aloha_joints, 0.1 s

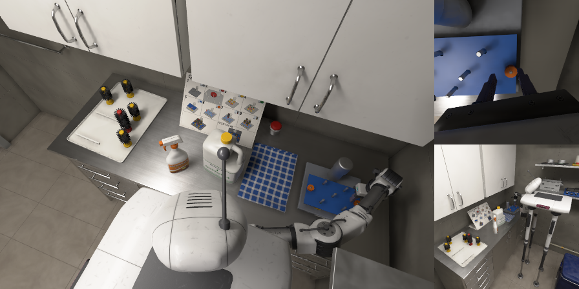R joints 79 106 -110 54 114 -83 140, 638 -544 88, 0 -2 -100, 18 -98 2, 45. Torso joints 678. Base. Camera 68 -58 1124, 51 16 -85, 35 -94 3
[1.375, 1.850, -1.927, 0.938, 1.994, -1.455, 2.449, 0.41, 0.678, 0.000, 0.000, 0.000]

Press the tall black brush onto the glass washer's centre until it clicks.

[1.450, 1.934, -1.888, 1.168, 1.956, -1.399, 2.469, 0.64, 0.678, 0.000, 0.000, 0.000]
